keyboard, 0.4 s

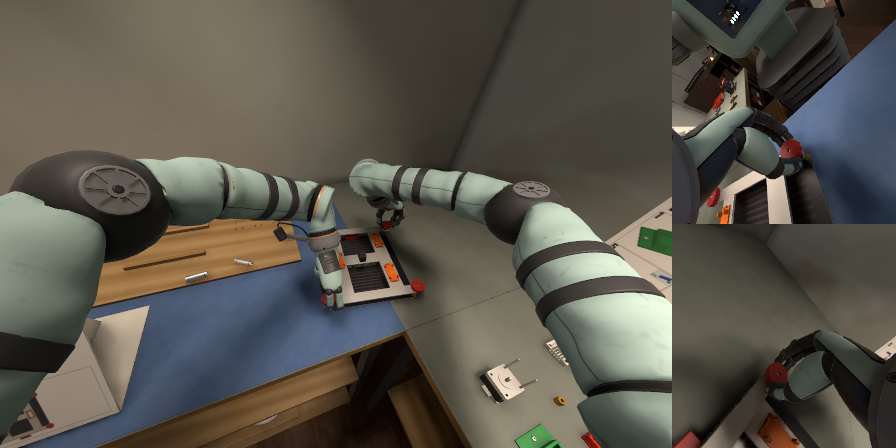R 170 435 495, 0 100 0, 95 0 33, 25, tips 12 20 104, 20 58 105, 5 57 105. L 1 434 251, 0 100 0, -42 0 91, 24, tips 13 -21 104, 19 -58 105, 5 -58 105. Base. Head -12 30. Camera 483, 3 67 75, 100 -4 0

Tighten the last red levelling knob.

R> w1 q24 z4 thumb -2 -12 2 index 1 6 1 middle 0 6 1 L> q24 z4 thumb -1 15 3 index 0 -8 1 middle 0 -8 2
